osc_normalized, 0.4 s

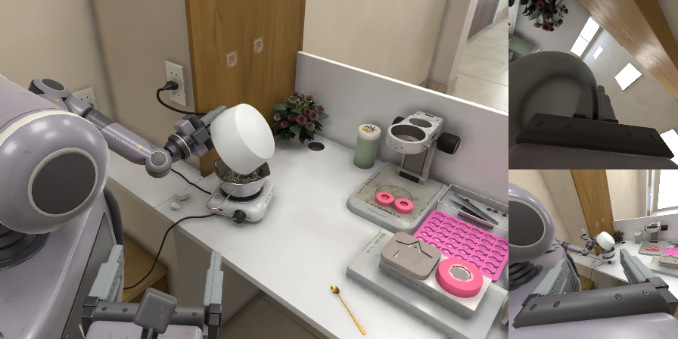R 271 -85 448, 5 100 -7, 99 -6 -9, 94. L 320 575 276, 74 60 29, -47 16 87, 11. Camera 348 -407 802, 4 81 -58, 100 -5 0

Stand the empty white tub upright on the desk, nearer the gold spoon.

[0.000, 0.000, 0.000, 0.000, 0.000, 0.000, -1.00, 0.285, -0.088, 0.133, 0.127, 0.355, -0.013, 1.00]
